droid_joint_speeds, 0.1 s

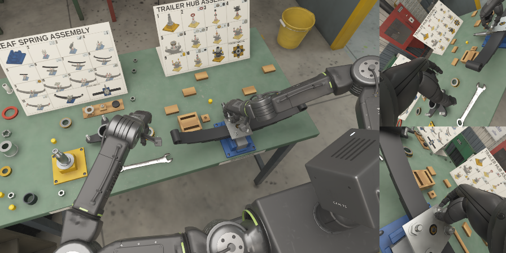R joints 102 26 -115 116 52 -56 82, 483 -1 113, 0 -1 -100, 91 42 0, 5, tips 11 27 104, 14 52 106, 6 37 62, -9 35 55, -18 33 50. L joints 104 85 -93 122 89 -63 14, 452 310 233, 0 0 -100, -90 43 0, 45, tips 13 0 104, 13 -79 106, 6 -37 62, -8 -34 55, -18 -33 50. Torso joints 712. Base. Camera 41 323 988, 45 -17 -88, -30 -95 3

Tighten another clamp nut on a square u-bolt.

[0.00, 0.00, 0.00, 0.00, 0.00, 0.00, 0.00, 0.92, -0.009, -0.062, 0.011, -0.010, 0.061, 0.010, 0.000, 0.000, 0.000, 0.000, 0.000, 0.000, 0.000, 0.000, 0.000, 0.00, 0.00, 0.00, 0.00, 0.00, 0.00, 0.00, 0.44, 0.000, 0.000, 0.000, 0.000, 0.000, 0.000, 0.000, 0.000, 0.000, 0.000, 0.000, 0.000, 0.000, 0.000, 0.000, 0.000, 0.000, 0.000, 0.00]
